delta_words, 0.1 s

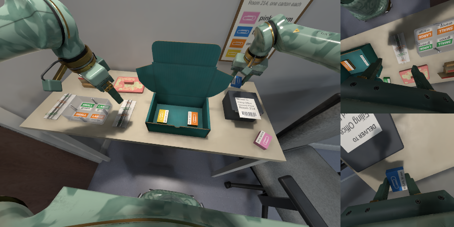R 312 354 423, 6 98 17, -93 -1 36, 41. L -205 285 275, 9 99 12, -79 0 61, 80. Base. Camera 435, 0 83 56, 100 0 0

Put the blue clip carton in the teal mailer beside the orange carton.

R left 6 up 37 near 26 ccw 1 close 3 L right 0 B500500500
